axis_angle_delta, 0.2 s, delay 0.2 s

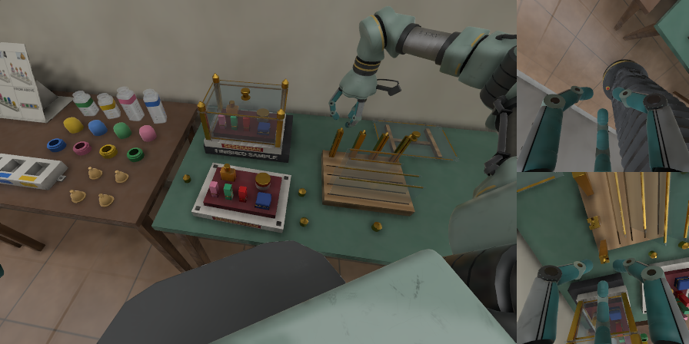R 522 -469 200, 0 0 -100, -28 96 0, 35, tips 0 -26 146, 22 13 146, -22 13 147. L 299 344 272, 0 0 -100, 67 -74 0, 34, tips 0 25 146, 21 -13 147, -22 -13 147. Base. Camera 93 -26 636, 58 -21 -79, -34 -94 0

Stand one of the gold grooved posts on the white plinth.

right position: -0.1 0.0 -2.6; rotation: -0.01 0.10 -1.00 0.5; gripper: 3.5; thumb: 0.0 0.0 0.0; index: 0.0 0.0 0.0; middle: 0.0 0.0 0.0
left position: 0.0 0.0 0.0; thumb: 0.0 0.0 0.0; index: 0.0 0.0 0.0; middle: 0.0 0.0 0.0
base: 0.0 0.0 0.0
